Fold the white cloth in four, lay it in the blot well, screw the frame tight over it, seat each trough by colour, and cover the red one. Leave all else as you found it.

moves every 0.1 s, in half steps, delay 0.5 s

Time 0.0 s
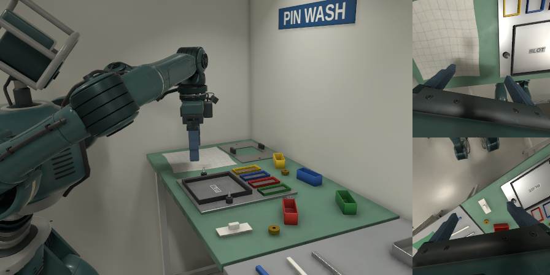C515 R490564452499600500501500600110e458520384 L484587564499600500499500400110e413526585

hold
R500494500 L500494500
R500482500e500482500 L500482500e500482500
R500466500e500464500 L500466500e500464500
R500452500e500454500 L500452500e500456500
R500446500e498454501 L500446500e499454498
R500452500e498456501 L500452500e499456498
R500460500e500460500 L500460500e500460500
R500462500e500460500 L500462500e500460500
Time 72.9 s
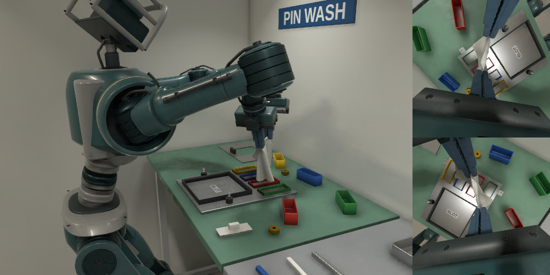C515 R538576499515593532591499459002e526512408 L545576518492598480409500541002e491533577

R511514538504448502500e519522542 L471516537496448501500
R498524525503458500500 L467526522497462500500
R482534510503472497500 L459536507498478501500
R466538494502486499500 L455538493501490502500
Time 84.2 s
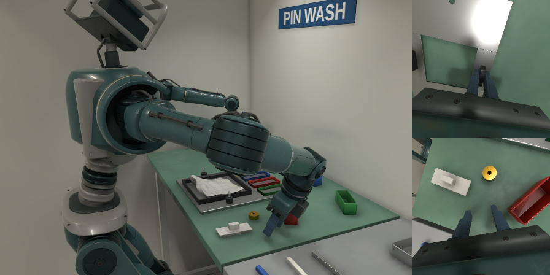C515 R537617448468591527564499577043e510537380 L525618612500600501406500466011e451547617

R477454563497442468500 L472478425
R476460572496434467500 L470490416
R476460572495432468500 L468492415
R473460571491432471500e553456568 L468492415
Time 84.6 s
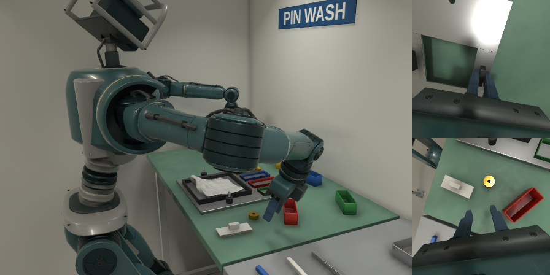C515 R536603452472593525557495582039e508534379 L523605608499600500406500466011e449541618

R476460569488436473500e552452579 L468490415
R480466558488446479500e542458577 L470492416
R486476543490458485500e528468560 L468494415
R492488522496478493500 L468494415
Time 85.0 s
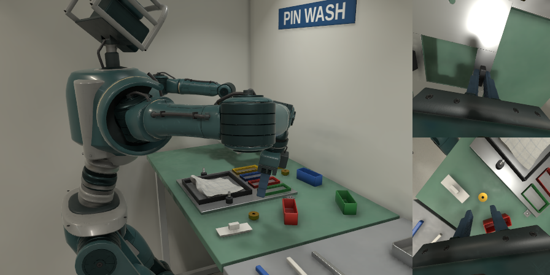C515 R531594466487598512511490599039e517528388 L517601591499600501406500466011e447540619

R498496507499494498500 L468496415
L468498415e534500482
L468500415e542500476
L470502416e545502473
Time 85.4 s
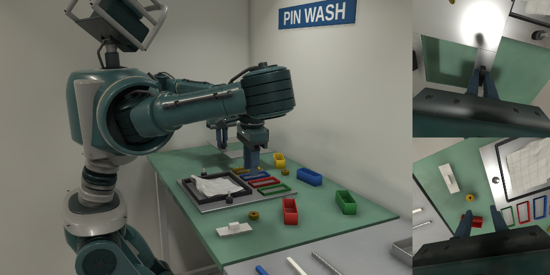C515 R527587478499600501472499596039e525520401 L511600575499600501406500466011e449540619

L468504415e548504471
L470502416
L470502416
L470504416
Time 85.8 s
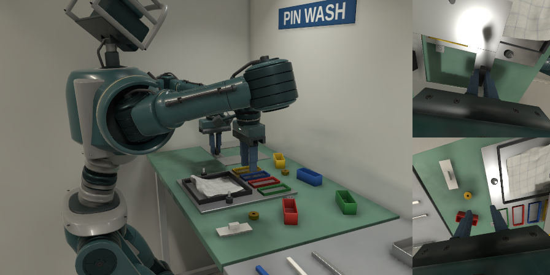C515 R527586480501600500466501594039e527517406 L503600554500600501406500466011e458540614

L467508416
L467508416
L469506419
L473504426
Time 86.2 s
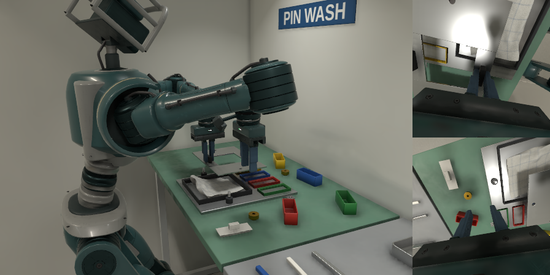C515 R527586480501600500466500594039e527518405 L497601538499600501406500466011e467541608

L477504441
L489502468
L497500490
L500498500
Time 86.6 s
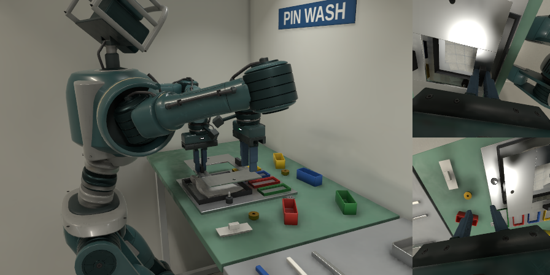C515 R527586480501600500466500594039e527518405 L489603517500600500406500466011e482545592

hold
hold
L501502502
L501506502
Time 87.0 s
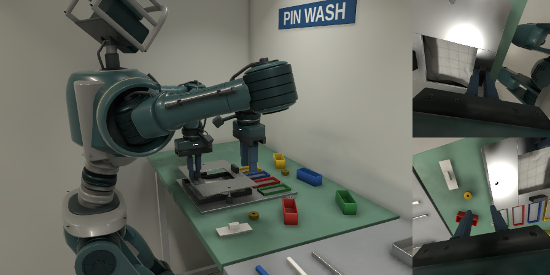C515 R526586480501600500466500594039e527518405 L486603509499600500406500466011e487546584

L500508500
L500508500
L500506500
L500506500
L500506500
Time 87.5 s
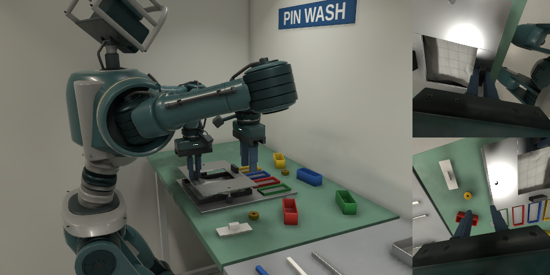C515 R526586480501600500466500594039e527518405 L486604509499600500406499466011e486547585

L500508500
L501508502
L501508502
L500508500
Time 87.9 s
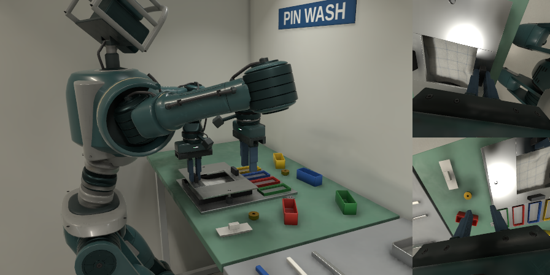C515 R526586480501600500466500594039e527518405 L486606509499600500406500466011e486548584

L500508500
L500508500
L500508500
L500506500
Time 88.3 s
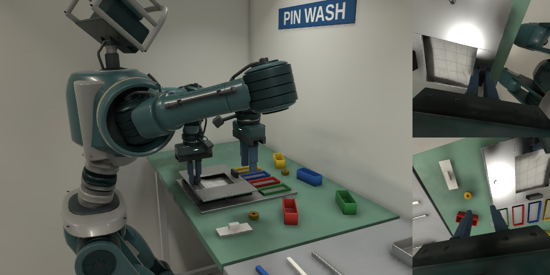C515 R526586480501600500466500594039e527518405 L486608509499600500406499466011e486549585

L500504500
hold
L500498500
hold
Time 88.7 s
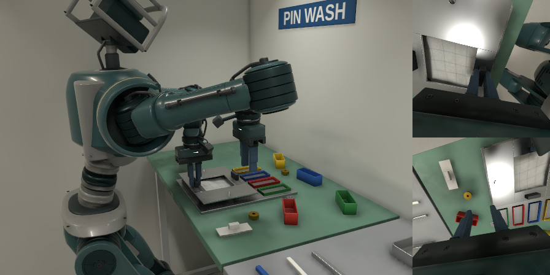C515 R526586480501600500466500594039e527518405 L486610509500600500406500466011e486550585

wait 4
L500498500500500500517
L500500500
hold
hold
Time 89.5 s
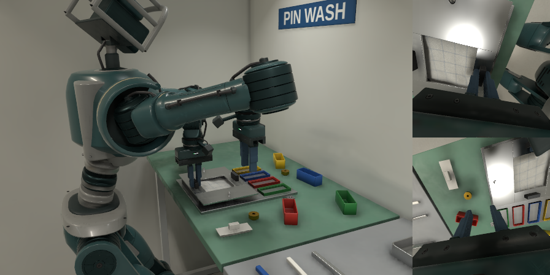C515 R526586480501600500466500594039e527518405 L486611509500600500406500466011e486550584

R500500500500500500504
R501508492501508507500 L500482500
R502522480503518516500 L503454500500502500515
R502538467502528524500 L523446509502508499500
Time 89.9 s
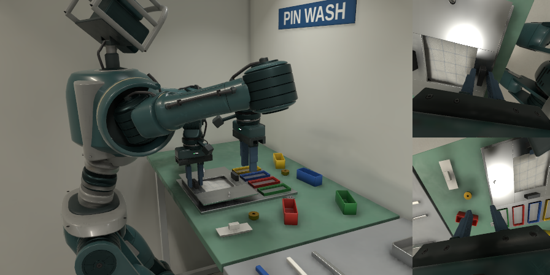C515 R526586480501600500466500594039e527518405 L486611509500600500406500466028e486550584

R501548457501538533500 L556456524506520495500
R503552453498542538500 L583470538511530494500
R504552455496542539500 L597480545512536493500
R504544461495536535500 L603486547515538493500
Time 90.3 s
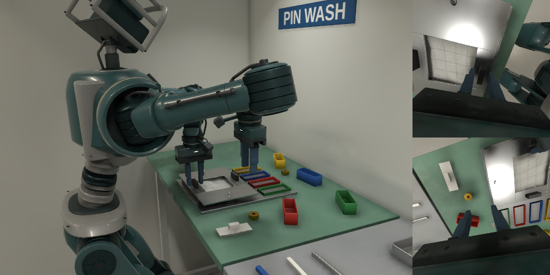C515 R527587479498600501470499595043e526519405 L486608509500600500406500466028e486550584

R503534469493528526500 L603490547516538492500
R501520479496518517500 L603494547515538493500
R501508492 L603498547516538494500e505480491
L602504548519538495500e509484485
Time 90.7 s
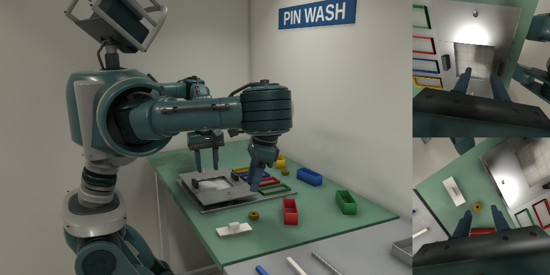C515 R527599468470595505503496600043e523529395 L502599516505600506401505487043e485541587

L603508547519536495500e510492481
L602514545517536496500e512496477
L602518545519536498500
L601520544520536496500
